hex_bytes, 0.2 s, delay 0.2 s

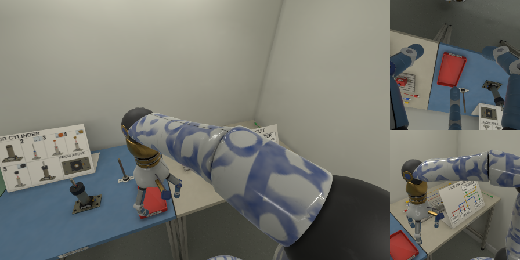R -114 429 280, 0 100 0, -100 0 -8, 92, tips 0 -58 147, 45 26 147, -45 26 147. Base. Head -4 34. Camera 757, 0 56 83, 100 0 0

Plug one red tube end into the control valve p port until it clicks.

8008008008008008009438008428007AC7D28018547D280194B73084B800800
